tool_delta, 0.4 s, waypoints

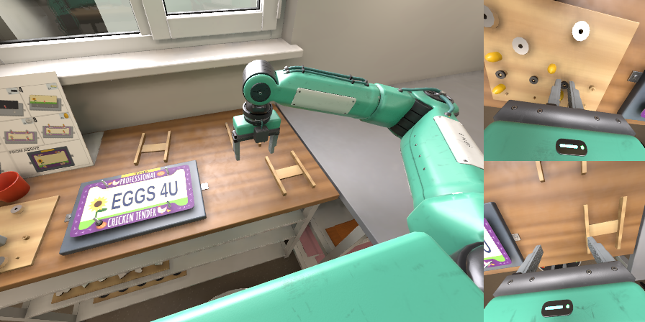R 38 404 396, 0 100 1, 96 -1 27, 92. L -614 495 172, 0 100 1, 96 -1 28, 15. Base. Head -16 48. Camera 521, 0 75 67, 100 0 0

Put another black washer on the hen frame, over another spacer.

R500500500 L503507466500500500494 B500500500 E500500
